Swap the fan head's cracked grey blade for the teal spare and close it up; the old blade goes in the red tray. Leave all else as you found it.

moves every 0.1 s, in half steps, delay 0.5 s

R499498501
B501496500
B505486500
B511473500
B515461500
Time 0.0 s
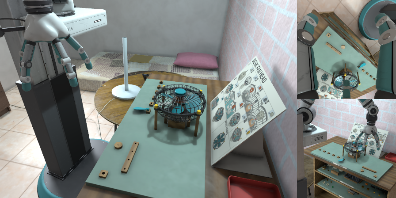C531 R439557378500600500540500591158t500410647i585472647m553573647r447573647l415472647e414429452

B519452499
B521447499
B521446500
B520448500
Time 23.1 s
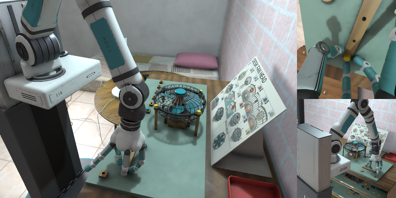C531 R482632363484598485564499423029t500478647i612463629m513518647r487518647l391465633e445486404

R499498501
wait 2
R497472500t500502500m498498500r501499500
R500442500t500503499m498497499r502498499
R510416508503494500500t500514492i498501502m492489493r508489493l499499498
R525406515506486500500t500501500i501500500m499499500r501498500l496498496
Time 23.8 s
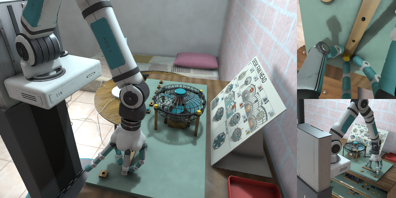C531 R482632364484598485564499423028t500478647i613463629m513518647r487518647l391465633e445486404

R550414528511476501500t500507497i498500502m495494497r504494497l497499498
R569434540517468501500t500513492i495501504m492489493r507490493l499500500
R584454548520460501500t500498501i500499500m501501501r499501501l497499497
R589470551521456500500t500490505i502500498m505507504r496506504
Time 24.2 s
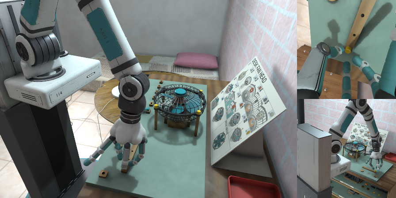C531 R483621364485598486566499425019t500483645i612464629m510514645r489515645l391465633e439481409

R591478553521456497500t500488507l497499497
R591478553523456496500l497499497
R591476553522456494500i503499497r499502501
R591478553520456493500i504499496
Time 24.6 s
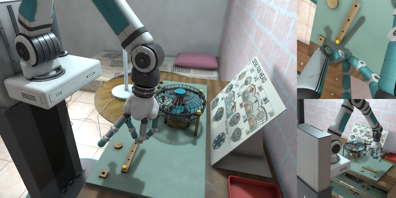C531 R498606373487599493582507443001t500493640i610464632m506507642r493507641l390464632e437479414

R591478553520456490500
R591478553520456490500i504499496
R588484553519456488500
R581496548518460490500
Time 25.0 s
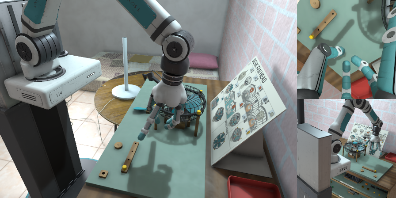C531 R519601385489599505596512475021t500481647i609465632m511515646r489515646l389464631e446483415

R551518530512476492500
R521534511506490495500
R503524503
hold
